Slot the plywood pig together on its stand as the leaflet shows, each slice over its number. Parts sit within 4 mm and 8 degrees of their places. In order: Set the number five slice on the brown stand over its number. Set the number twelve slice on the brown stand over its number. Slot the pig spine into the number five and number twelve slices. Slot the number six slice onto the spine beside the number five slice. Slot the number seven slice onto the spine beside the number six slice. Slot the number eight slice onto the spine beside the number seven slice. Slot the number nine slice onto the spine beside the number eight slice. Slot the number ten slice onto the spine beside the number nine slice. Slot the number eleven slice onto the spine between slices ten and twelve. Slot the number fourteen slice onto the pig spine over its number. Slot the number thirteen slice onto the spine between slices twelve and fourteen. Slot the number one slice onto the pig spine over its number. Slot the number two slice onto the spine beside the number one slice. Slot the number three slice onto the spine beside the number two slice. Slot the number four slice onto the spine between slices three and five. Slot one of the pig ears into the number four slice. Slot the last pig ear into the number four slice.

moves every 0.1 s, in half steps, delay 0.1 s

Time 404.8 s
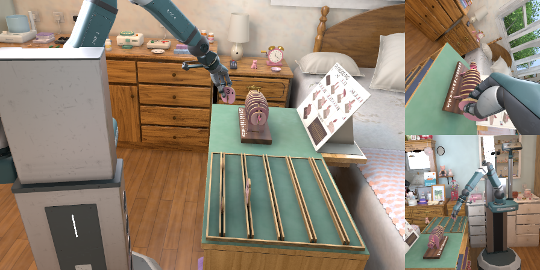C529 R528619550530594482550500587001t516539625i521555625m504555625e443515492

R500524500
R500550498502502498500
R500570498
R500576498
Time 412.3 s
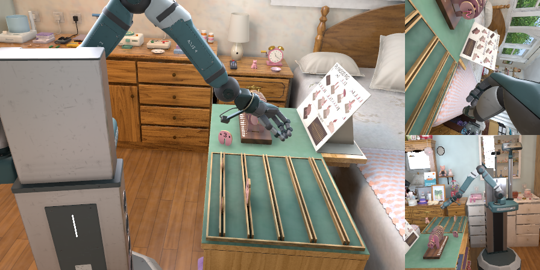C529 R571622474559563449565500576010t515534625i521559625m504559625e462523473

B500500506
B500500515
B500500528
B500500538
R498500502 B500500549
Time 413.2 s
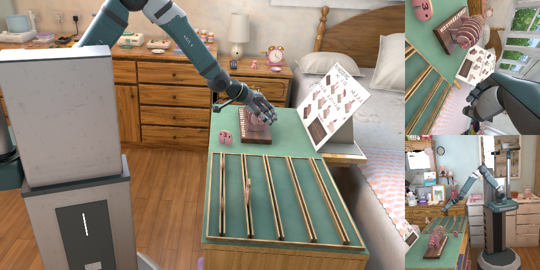C529 R564622505567563462549500587010t515534625i521559625m504559625e457522482

B500500580
B500500582
B500500582
B500500581
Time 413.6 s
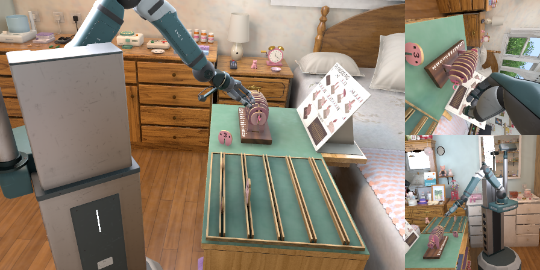C529 R549622538574563479528500596010t515534625i521559625m504559625e450522492

B500500578
B500500573
B500500567
B500500559
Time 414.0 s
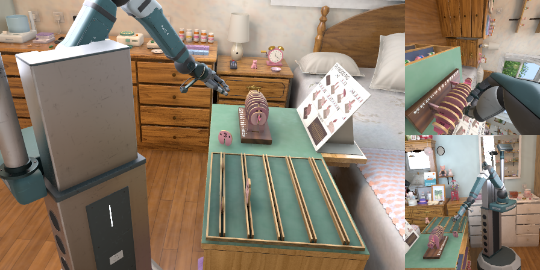C529 R527622566577563496505500600010t515534625i521559625m504559625e441522499

R500500500 B500500550
B500500540
B500500529
R501500499 B500500519
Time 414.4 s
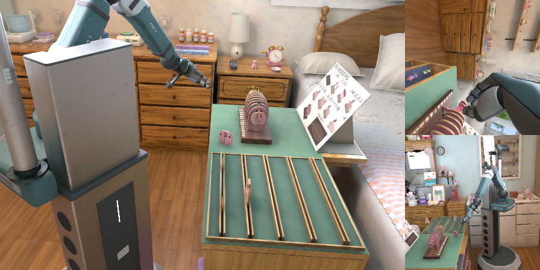C529 R509622581577563508490500600010t515534625i521559625m504559625e434522502

B501500507
B505500494
B513500480
B522499467
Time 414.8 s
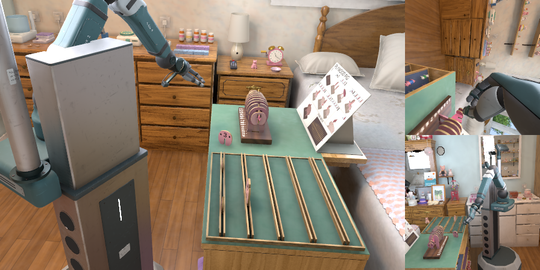C529 R505622584577563510488500599010t515534625i521559625m504559625e432522503

R500498500 B530499455
B537498445
R501500499 B544497436
B549497429
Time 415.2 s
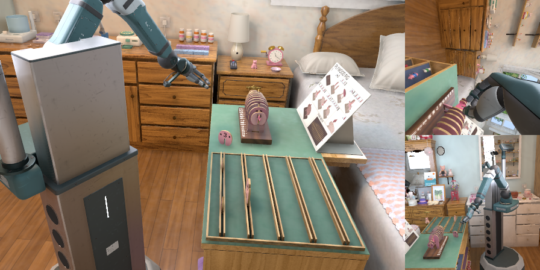C529 R511622579577563500500500600010t515534625i521559625m504559625e429522507

B552496425
B554496422
R503500499 B555496422
B554496423
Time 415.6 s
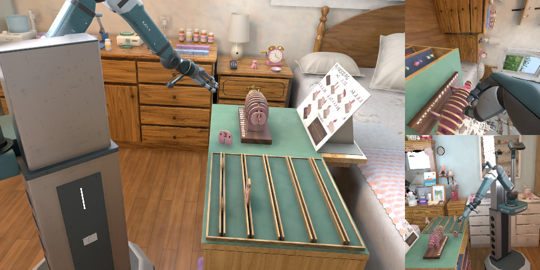C529 R519622568576563483522500598010t515534625i521559625m504559625e423522516

R500500500 B551496426
B547497433
B542497441
B534498450
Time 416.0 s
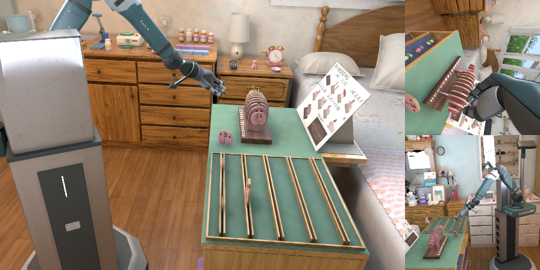C529 R524622557570563467542500591010t515534625i521559625m504559625e419522527

B527498461
R500500500 B518499475
B510499487
R500500502
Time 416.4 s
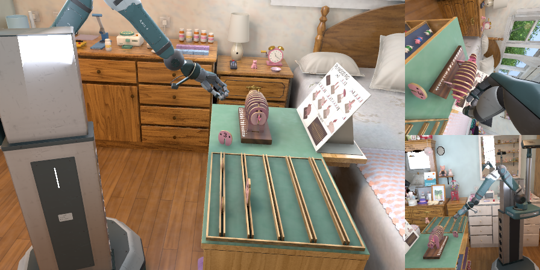C529 R526622551566563459553500585010t515534625i521559625m504559625e418522533

hold
hold
hold
R500522500t500493500i500507500m500507500 B500500500
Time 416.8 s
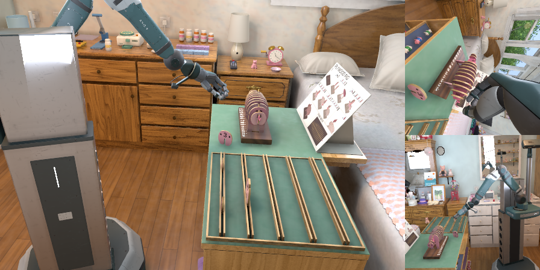C529 R526622551566563459553500585010t515534625i521559625m504559625e418522534

R500548498m500508500
R502578498
R502592498
R500602498i500501500
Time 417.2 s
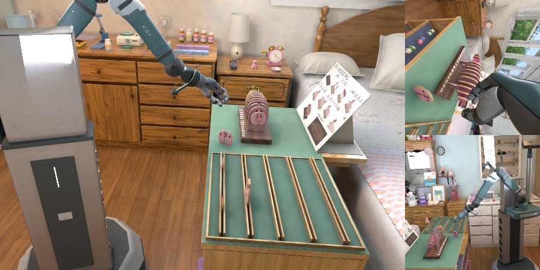C529 R526631551566563459553500585023t515528625i521566625m504566625e424527535

R500598498
R498584500500500498500
R498562500
R498534502
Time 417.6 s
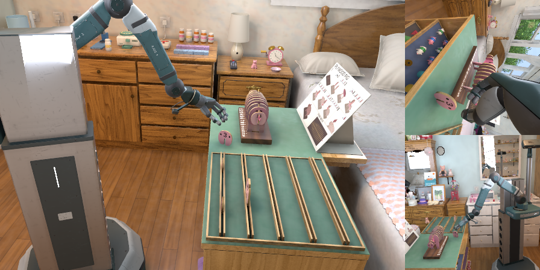C529 R527651550566563459553500585024t515527625i521567625m504567625e435538537

hold
hold
R500500500
R500504500t500506500i500496500m500495500
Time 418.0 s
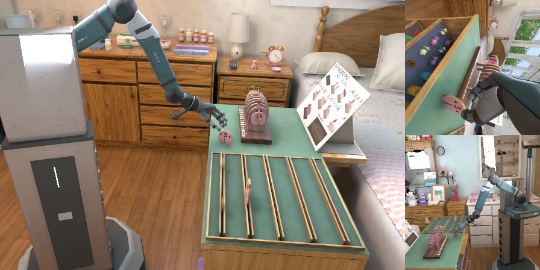C529 R526655551566563459553500585024t515527625i521567625m504567625e437541538

R500518500
R500530500500500502500t500506500i500496500m500495500
R502536500t500505500i500496500m500495500
R502528500t500505500i500496500m500495500
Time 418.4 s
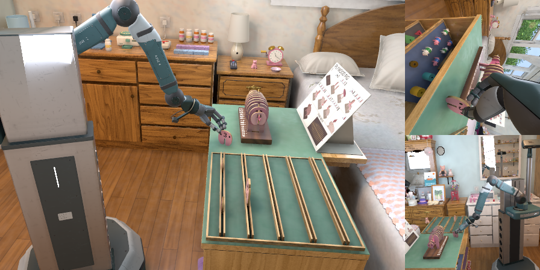C529 R526659551566563459553500585013t515533625i521562625m504562625e439544538

R500516500t500505500i500496500m500495500
Rt500505500i500496500m500495500
Rt500506500i500496501m500495500
Rt500501499i500495500m500499499
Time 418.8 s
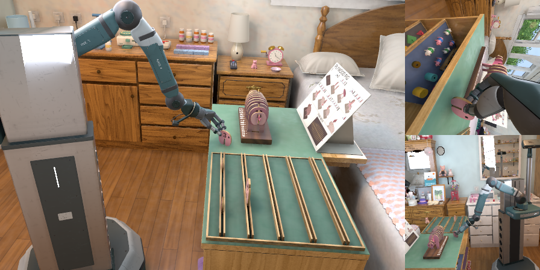C529 R527662551565563459553500585003t515538625i521558625m504556626e441547538

Rt500506498i500498499m500498499
Rt501512496i500495497m500497498
Rt502518493i500492496m500494497
hold
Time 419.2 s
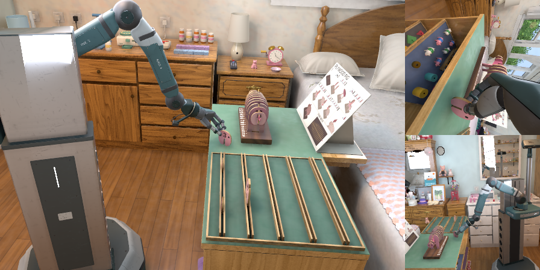C529 R527662551565563459553500585001t515540625i521557625m504556626e441547538

Rt501516494i499490496
hold
R500490500
R498478502
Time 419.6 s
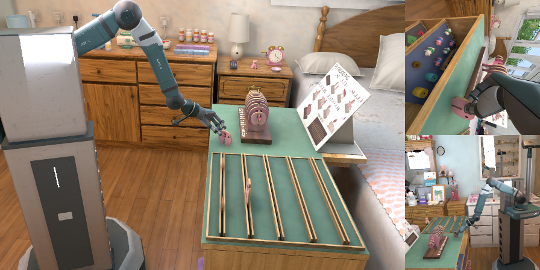C529 R527662551565563459553500585001t515540624i521557625m504556625e441547538

R498460502
R500444500
R502424498
R500406498
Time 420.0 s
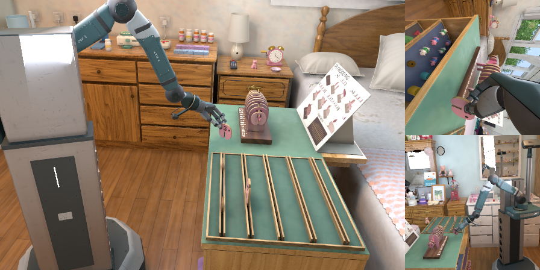C529 R526653551566563459553500585001t515540624i521557625m504556625e437541538

R500394500
R500392500
R502394500
R508396501
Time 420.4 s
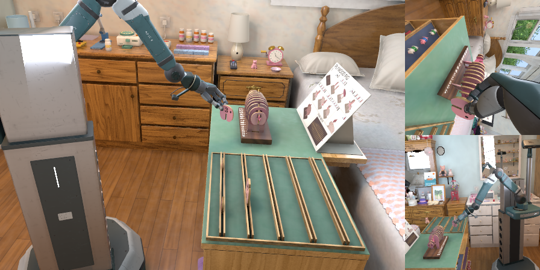C529 R526631551566563459553500585001t515540624i521557625m504556625e425528535

R531408507
R559428514500500498500
R586458518
R600484522500500498500
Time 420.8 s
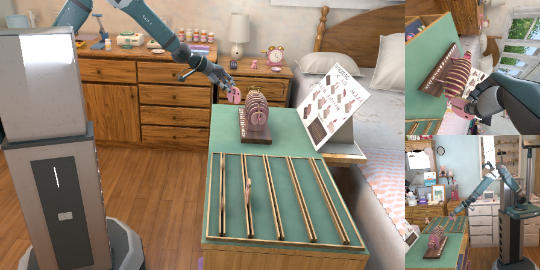C529 R535614553566563459553500585001t515540624i521557625m504556625e419523534

R604500523
R603506525501500496500
R603506525
R599506524501500496500
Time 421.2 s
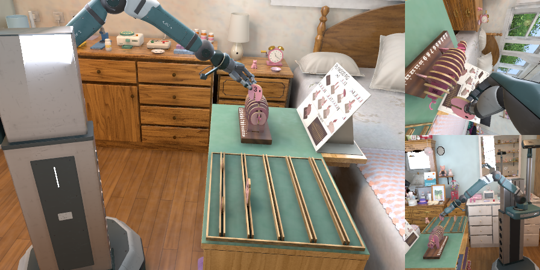C529 R557613557566562459553499585001t515540624i521557625m504556625e431534536

R588506522
R570506520501500496500
R540504513
hold
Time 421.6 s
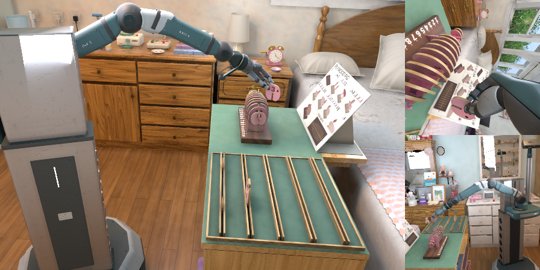C529 R573614561567562459553498585001t515540624i521557625m504556625e442549539

hold
hold
B500500501
B500500508
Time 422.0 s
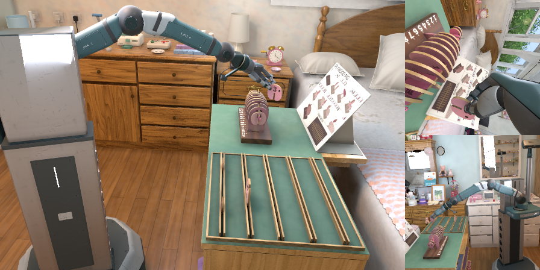C529 R574614562568561459553498585001t515540624i521557625m504556625e443551539

R500500500 B500500522
R500500502 B500500539
R499500504 B500500553
B500500563
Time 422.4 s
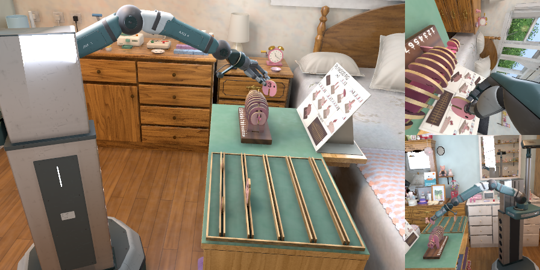C529 R569614577571561465546497589001t515540624i521557625m504556625e442552543

R498500501500500500500 B500500570
B500500574
B500500574
B500500570
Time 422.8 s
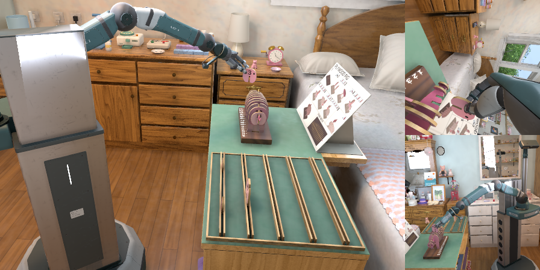C529 R551614616576562480527497596001t515540624i521557625m504556625e434551556

B500500561
B500500550
B500500535
R501498498 B500500519
